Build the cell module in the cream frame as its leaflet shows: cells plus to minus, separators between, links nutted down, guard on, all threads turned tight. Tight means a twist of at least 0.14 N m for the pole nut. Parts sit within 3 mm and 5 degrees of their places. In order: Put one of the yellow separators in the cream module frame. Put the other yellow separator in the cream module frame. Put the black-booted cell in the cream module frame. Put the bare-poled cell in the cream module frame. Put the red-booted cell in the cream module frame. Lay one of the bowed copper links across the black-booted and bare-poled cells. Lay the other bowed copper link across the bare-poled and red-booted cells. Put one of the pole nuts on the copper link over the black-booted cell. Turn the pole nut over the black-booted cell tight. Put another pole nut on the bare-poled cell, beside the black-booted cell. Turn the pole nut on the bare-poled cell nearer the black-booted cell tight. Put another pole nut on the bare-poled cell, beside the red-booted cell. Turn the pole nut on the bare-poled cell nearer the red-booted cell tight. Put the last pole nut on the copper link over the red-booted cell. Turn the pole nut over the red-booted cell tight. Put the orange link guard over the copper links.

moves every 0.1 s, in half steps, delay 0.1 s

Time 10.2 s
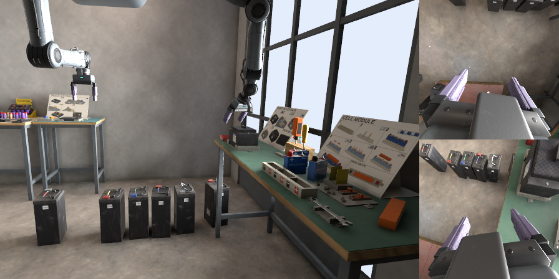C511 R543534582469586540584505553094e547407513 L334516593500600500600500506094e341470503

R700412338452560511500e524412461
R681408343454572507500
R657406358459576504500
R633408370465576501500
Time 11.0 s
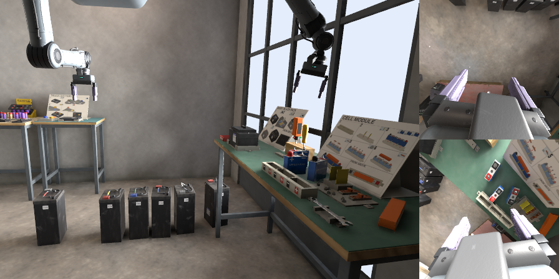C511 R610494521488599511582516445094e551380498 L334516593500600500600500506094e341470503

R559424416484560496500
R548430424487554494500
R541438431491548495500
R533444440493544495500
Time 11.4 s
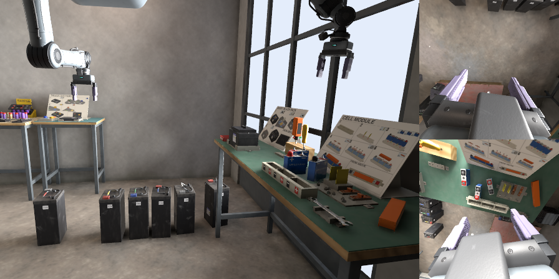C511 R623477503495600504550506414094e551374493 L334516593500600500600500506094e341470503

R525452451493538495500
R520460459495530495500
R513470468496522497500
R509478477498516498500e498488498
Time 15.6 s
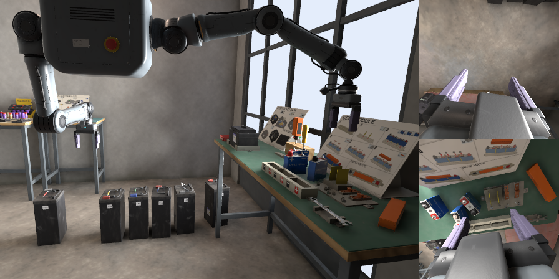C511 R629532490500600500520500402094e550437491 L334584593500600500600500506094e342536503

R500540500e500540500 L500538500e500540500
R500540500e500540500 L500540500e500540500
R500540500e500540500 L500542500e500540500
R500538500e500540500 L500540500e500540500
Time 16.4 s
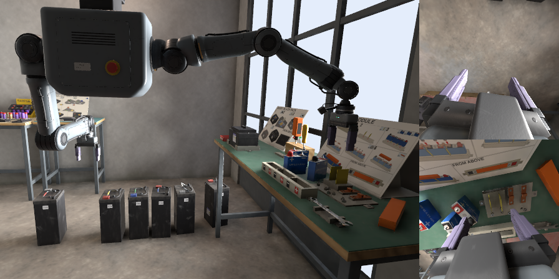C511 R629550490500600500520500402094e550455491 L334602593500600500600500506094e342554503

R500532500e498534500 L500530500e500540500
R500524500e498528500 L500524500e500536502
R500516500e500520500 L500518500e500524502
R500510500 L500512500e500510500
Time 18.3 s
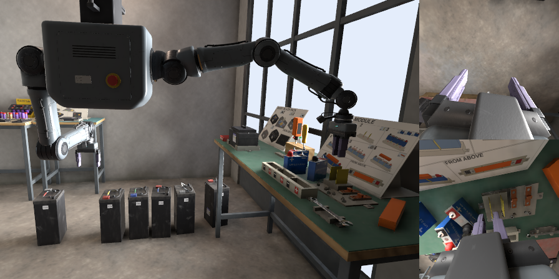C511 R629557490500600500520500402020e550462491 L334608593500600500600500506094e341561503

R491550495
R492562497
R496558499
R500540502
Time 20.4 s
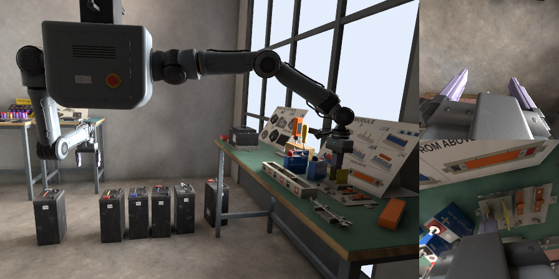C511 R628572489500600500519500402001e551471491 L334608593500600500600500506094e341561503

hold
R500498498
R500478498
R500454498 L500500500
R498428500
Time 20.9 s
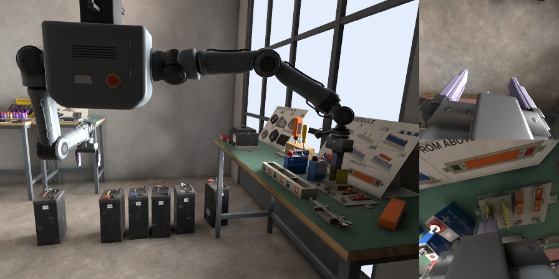C511 R627569489500600500519500402001e551467490 L334608593500600500600500506094e341561503

R491410503
R467418517
R436438533e467402475
R415466544e462410470
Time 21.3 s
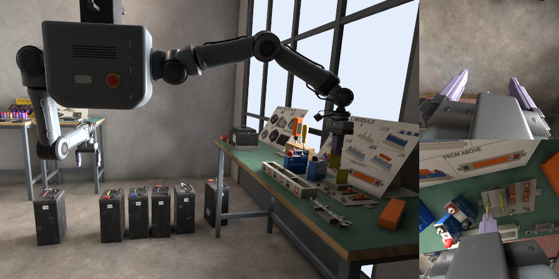C511 R622551491501600500519500402001e545448486 L334608593500600500600500506094e341561503

R404490548e465432466
R400500548e467448467
R400502548e468458469
R400502548e472466474
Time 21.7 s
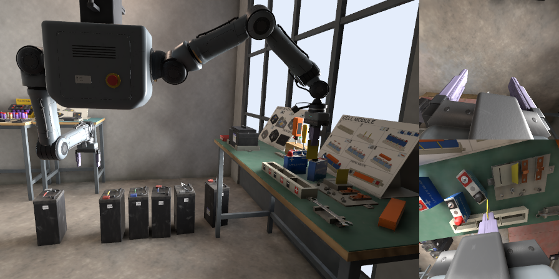C511 R601548501501600499519499402001e538435478 L334608593500600500600500506094e341561503

R404508546e479476477
R417534540e496498487
R437558531
R463562519
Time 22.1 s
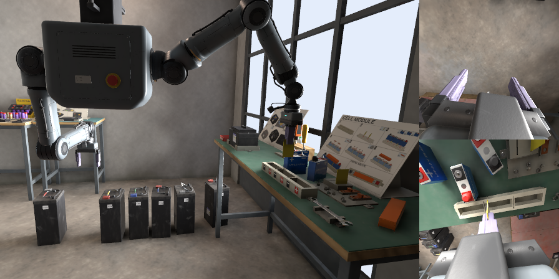C511 R582554511500600499519499402001e536434476 L334608593500600500600500506094e341561503

R487548506
R500526500
hold
hold
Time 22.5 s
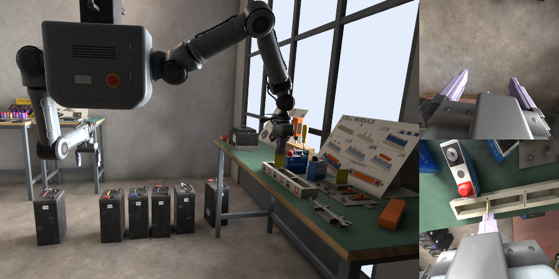C511 R579562512500600500519500402001e539438477 L334608593500600500600500506094e341561503

hold
R500508500
R502514500
R502514502
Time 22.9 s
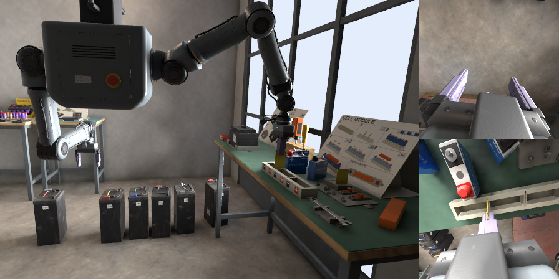C511 R579564512500600500519500402001e539439477 L334608593500600500600500506094e341561503

R500510502
R500506500
R500504500
R500504500
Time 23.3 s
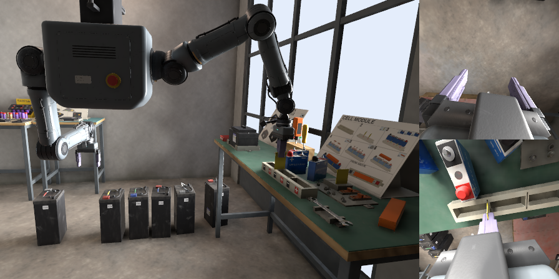C511 R579565512500600500519500402001e540440477 L334608593500600500600500506094e341561503

hold
hold
hold
R500520500
R500540500
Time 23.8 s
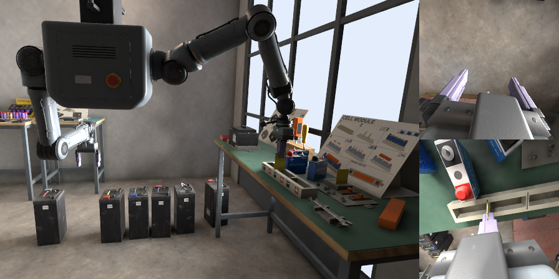C511 R579566512500600500519500402001e541441478 L334608593500600500600500506094e341561503

R500534500
R500518500
hold
hold
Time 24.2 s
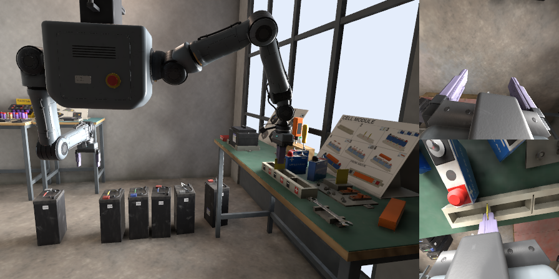C511 R579572512500600500519500402001e543444479 L334608593500600500600500506094e341561503

hold
R500504500500500500517
hold
hold
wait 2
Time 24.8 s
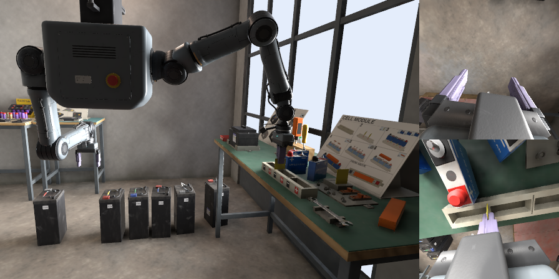C511 R579572512500600500519500402015e543445479 L334608593500600500600500506094e341561503

hold
hold
hold
R503476496
R511456492500500500503
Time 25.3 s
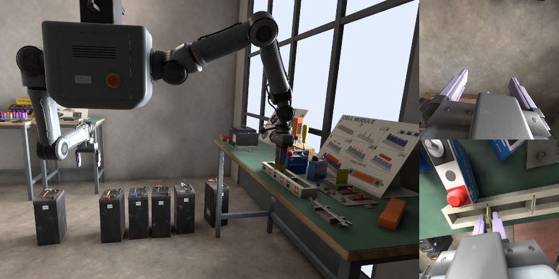C511 R579572512500600500519500402018e542443479 L334608593500600500600500506094e341561503

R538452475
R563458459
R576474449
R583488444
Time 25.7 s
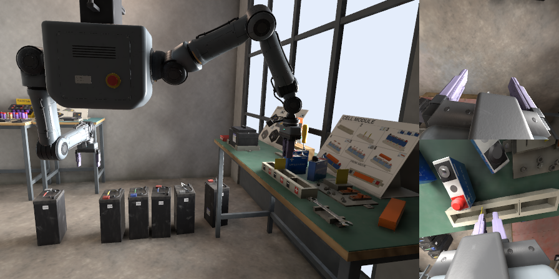C511 R589562506500600500519500402018e540441478 L334608593500600500600500506094e342561503

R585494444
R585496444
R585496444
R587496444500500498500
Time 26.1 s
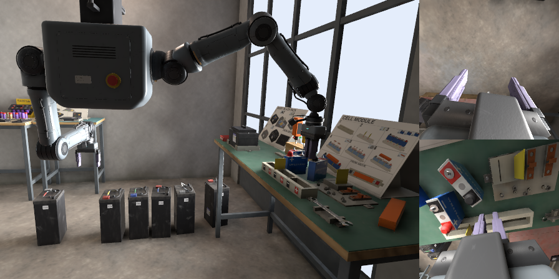C511 R608561493499600500519500402021e545448481 L334608593500600500600500506094e342561503

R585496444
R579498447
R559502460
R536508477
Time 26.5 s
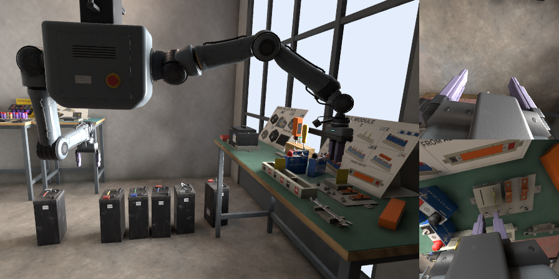C511 R626560481500600500520500402021e549462486 L334608593500600500600500506094e342561503

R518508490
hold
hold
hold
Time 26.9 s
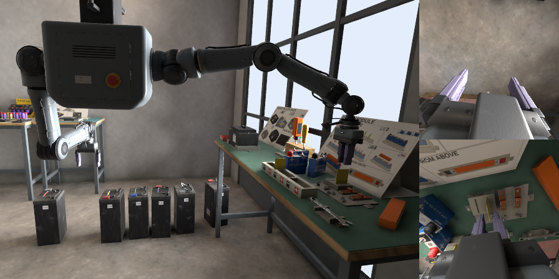C511 R629561479500600500519500402021e550466486 L334608593500600500600500506094e341561503

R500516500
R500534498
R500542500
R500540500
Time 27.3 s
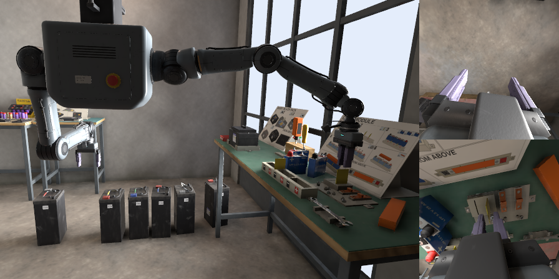C511 R629566479500600500519500402021e550471487 L334608593500600500600500506094e341561503

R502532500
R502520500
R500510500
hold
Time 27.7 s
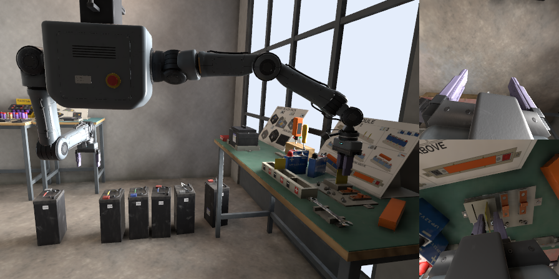C511 R630572479500600500519500402021e551475487 L334608593500600500600500506094e341561503

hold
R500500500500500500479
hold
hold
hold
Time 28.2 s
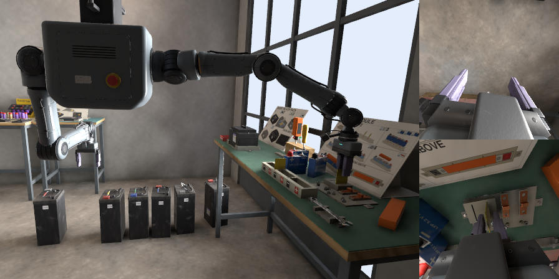C511 R630572479500600500519500402019e551475487 L334608593500600500600500506094e341561503

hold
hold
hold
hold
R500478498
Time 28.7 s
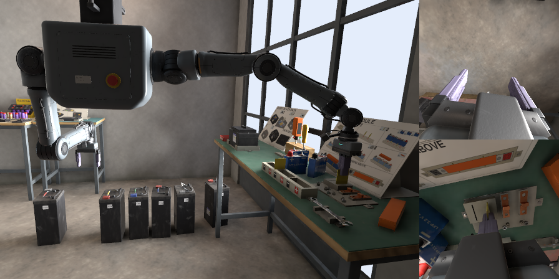C511 R630572479500600500519500402001e551475487 L334608593500600500600500506094e341561503

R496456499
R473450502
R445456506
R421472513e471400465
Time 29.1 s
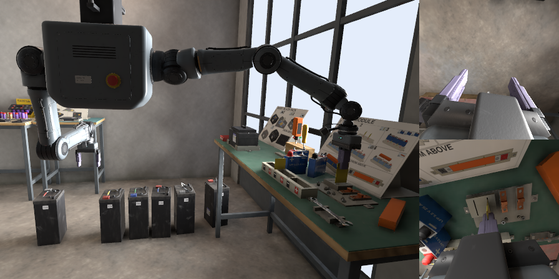C511 R625563479501600500519500402001e548460482 L334608593500600500600500506094e341561503

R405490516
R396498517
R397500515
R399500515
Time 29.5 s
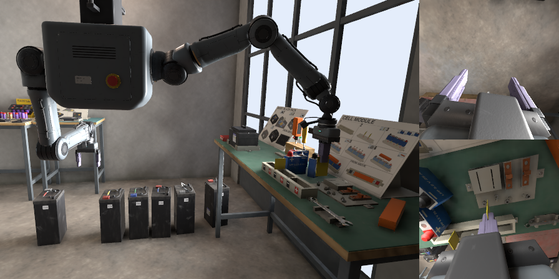C511 R604561483501600500520499402001e540442473 L334608593500600500600500506094e341562503

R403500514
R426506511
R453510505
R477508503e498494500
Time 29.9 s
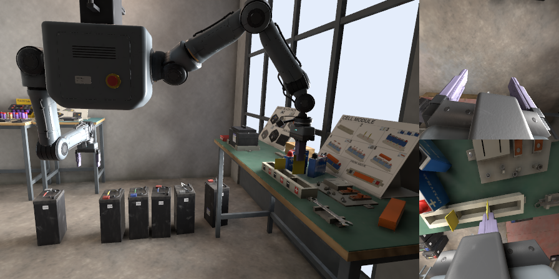C511 R586562485501600500520500402001e534436468 L334608593500600500600500506094e341562503

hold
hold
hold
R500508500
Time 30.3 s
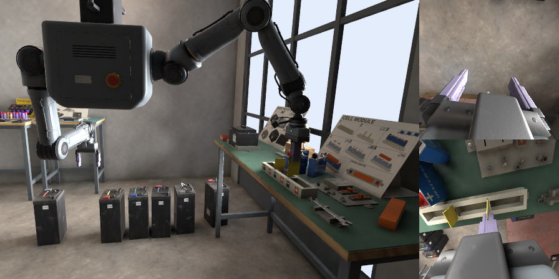C511 R584562485500600500519500402001e535436468 L334608593500600500600500506094e341561503

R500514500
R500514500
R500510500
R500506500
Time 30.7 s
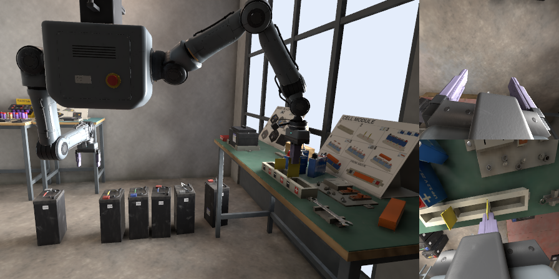C511 R584565485500600500519500402001e536438468 L334608593500600500600500506094e341561503

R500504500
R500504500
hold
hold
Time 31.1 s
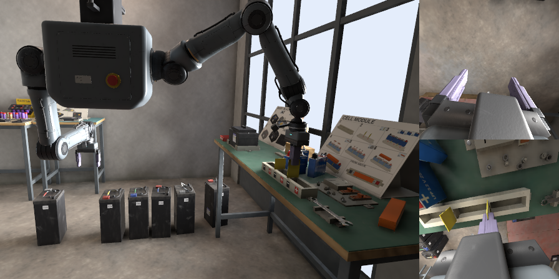C511 R584566485500600500519500402001e536438468 L334608593500600500600500506094e341561503

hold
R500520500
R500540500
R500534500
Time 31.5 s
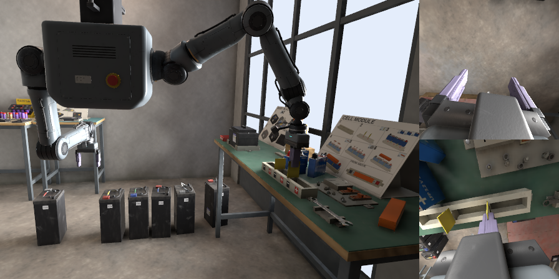C511 R584570485500600500519500402001e538441469 L334608593500600500600500506094e342561503

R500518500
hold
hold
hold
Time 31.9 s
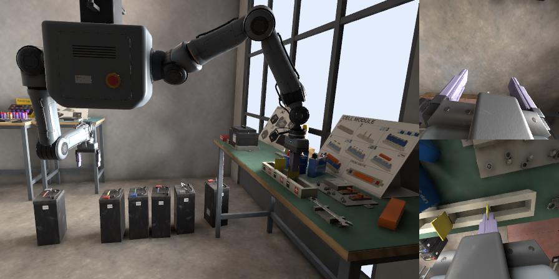C511 R585572485500600500519500402001e539443469 L334608593500600500600500506094e341561503

R500504500500500500517
hold
hold
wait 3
R500498500
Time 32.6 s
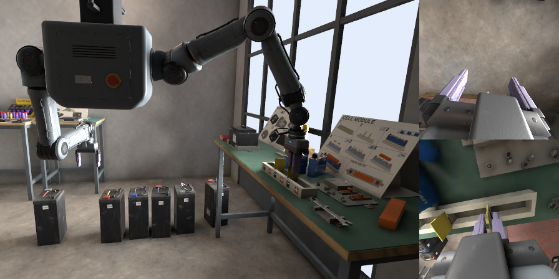C511 R585573485500600500519500402018e539443469 L334608593500600500600500506094e341561503

hold
hold
hold
R502476500500496500500
R506452503500486500500
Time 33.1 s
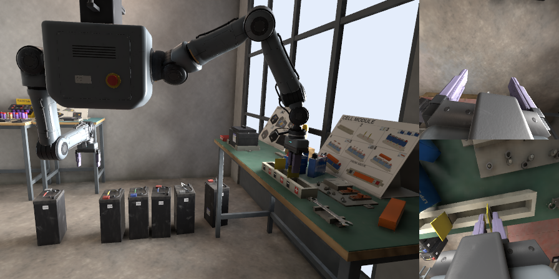C511 R585571486500600500521500402018e538441469 L334608593500600500600500506094e341561503

R514444512500462500500
R523450524500440500500
R528466528500428500500
R528480526500426500534
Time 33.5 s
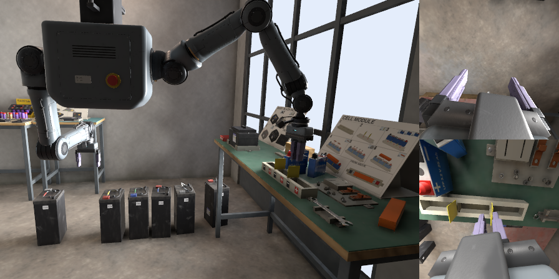C511 R589560490500600500558500419018e536435475 L334608593500600500600500506094e341561503

R528490526500426500500
R528496526500426500500
R528496526500426500500
R528496526500426500500e511504548
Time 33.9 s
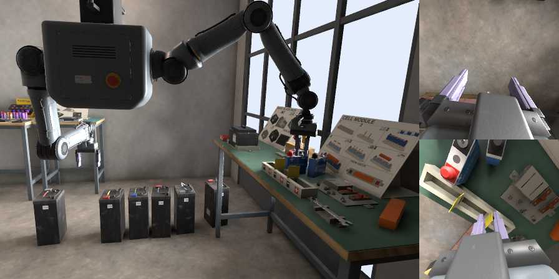C511 R595558496500600500593500463036e539435484 L334608593500600500600500506094e341561503

R530498527500426500500
R528498526500426500500
R528496526500426500500
R528498526500426500500
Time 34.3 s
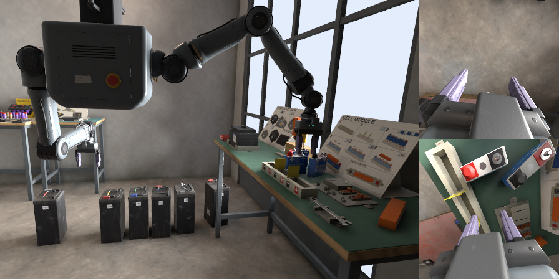C511 R602558502500600500598500520052e541437494 L334608593500600500600500506094e341561503

R529498525500426500500
R528496526500426498500
R528496526500428498500
R528498526500426500500
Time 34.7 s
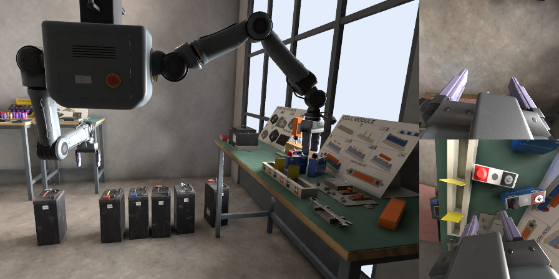C511 R608557507500600500571500570052e543440501 L334608593500600500600500506094e341561503

R528498526500426500500
R529496525500426500500
R528496526502426500500
R528496526502426500500
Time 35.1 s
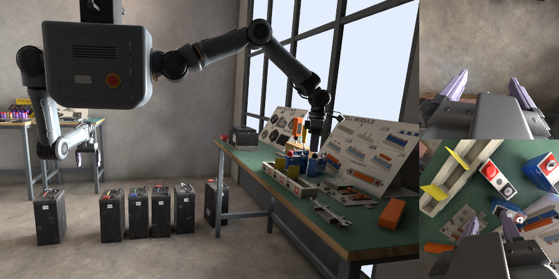C511 R615556513500600500521500598052e544445508 L334608593500600500600500506094e341561503

R528498526500426500500
R528498526500428498500
R529498525500428500500
R527498524500432500500
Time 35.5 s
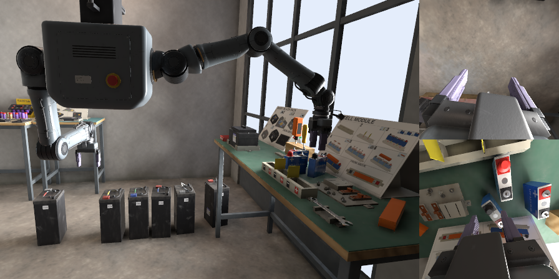C511 R621556519500600500465500594052e546452512 L334608593500600500600500506094e341561503

R519504519500448500500
R512508512500466500500
R507506505502482498500
hold
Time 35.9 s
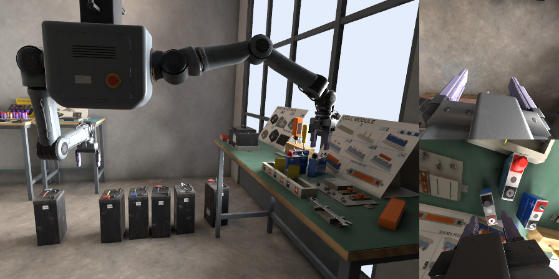C511 R624557522500600500439500579052e547456514 L334608593500600500600500506094e341561503

hold
hold
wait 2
R500524502
R499548504
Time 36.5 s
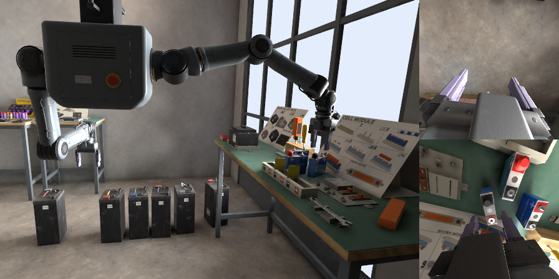C511 R625557522500600500439500579052e548458514 L334608593500600500600500506094e341561503

R500560502498500502500
R500558500
R500542500
R500524500
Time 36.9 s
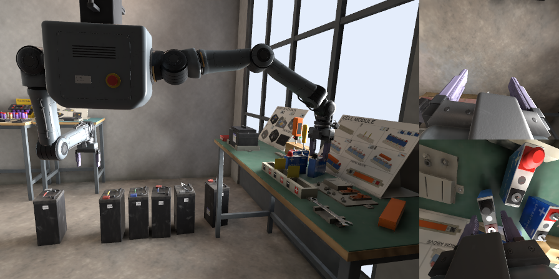C511 R624570522499600499439500579052e549467513 L334608593500600500600500506094e341561503

hold
R500502500
R500500500500500498460
R500500500500500500460
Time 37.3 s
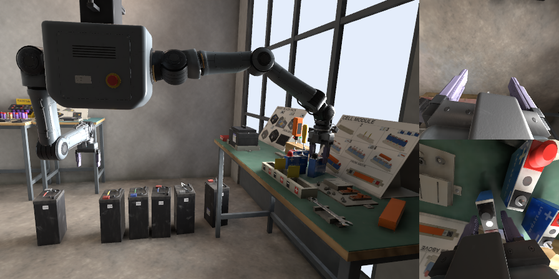C511 R624572522500600499439500579052e549467513 L334608593500600500600500506094e341561503

R500500500500500500460
hold
R500500500502500500460
R500500500502500500465
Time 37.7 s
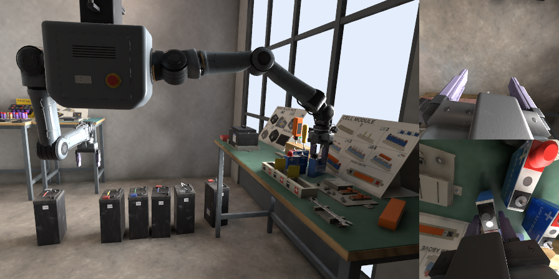C511 R624572522500600500439500579032e549467513 L334608593500600500600500506094e341561503

R500500500500500500500
hold
hold
hold
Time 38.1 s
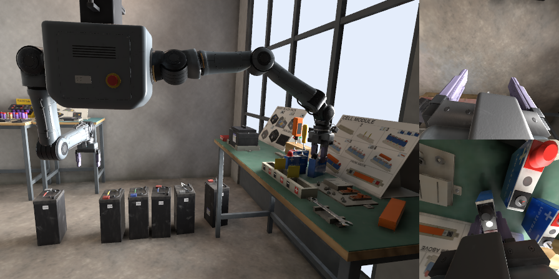C511 R624572522500600500439500579032e549467513 L334608593500600500600500506094e341561503

hold
R500498500
R500490502
R502464502
R504432503
R504404503
